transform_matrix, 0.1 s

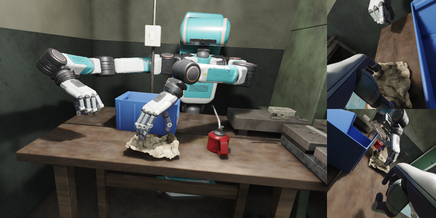R 554 -498 801, 6 13 -99, 40 90 14, 9, tips 18 28 104, 18 68 105, 7 36 87, -9 31 79, -18 32 70. L 617 -277 778, -1 3 -100, -39 92 3, 88, tips 15 4 122, 21 -98 121, 4 -99 123, -13 -99 120, -28 -96 101. Camera 1205 -301 1036, -95 9 -29, 7 100 5
right matrix: -0.914 0.402 0.062 0.554 0.406 0.904 0.130 -0.498 -0.004 0.144 -0.990 0.801; gripper: 0.009; thumb: 0.018 0.028 0.104; index: 0.018 0.068 0.105; middle: 0.007 0.036 0.087; ring: -0.009 0.031 0.079; little: -0.018 0.032 0.070
left matrix: -0.920 -0.392 -0.012 0.617 -0.392 0.919 0.031 -0.277 -0.001 0.034 -0.999 0.778; gripper: 0.088; thumb: 0.015 0.004 0.122; index: 0.021 -0.098 0.121; middle: 0.004 -0.099 0.123; ring: -0.013 -0.099 0.120; little: -0.028 -0.096 0.101

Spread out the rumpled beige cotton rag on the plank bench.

right matrix: -0.914 0.402 0.061 0.554 0.407 0.904 0.129 -0.498 -0.003 0.143 -0.990 0.801; thumb: 0.018 0.028 0.105; index: 0.018 0.068 0.106; ring: -0.009 0.031 0.078; little: -0.018 0.032 0.071
left matrix: -0.949 -0.316 -0.015 0.618 -0.317 0.947 0.045 -0.251 0.000 0.048 -0.999 0.800; gripper: 0.089; index: 0.021 -0.099 0.121; middle: 0.004 -0.100 0.123; ring: -0.013 -0.101 0.119; little: -0.028 -0.099 0.100
